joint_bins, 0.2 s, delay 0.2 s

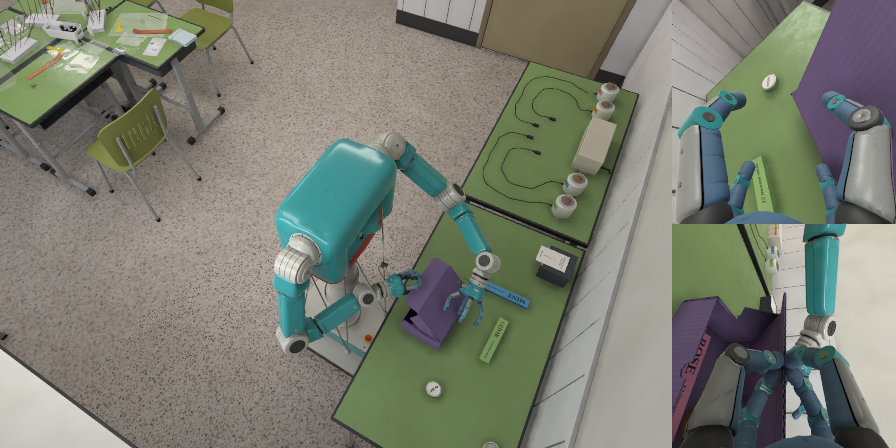R joints 5 28 -57 123 -19 -21 89, 331 16 975, 62 78 -10, 66 -44 62, 6, tips 0 -9 117, 9 0 117, 0 10 117, -10 0 118. L joints 48 20 -45 65 95 -57 32, 516 -11 927, 0 -82 -57, -99 -8 11, 99, tips 0 56 123, 56 0 123, 0 -57 123, -62 0 123. Torso joints 538. Base. Camera 523 -735 2501, -32 44 -84, 84 54 -4

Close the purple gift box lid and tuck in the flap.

128 129 128 128 128 128 128 85 128 125 127 129 128 126 128 128 126 128 128 126 128 127 128 127 129 128 125 202 128 128 128 128 128 128 128 128 128 128 128 128 128 128 128 128
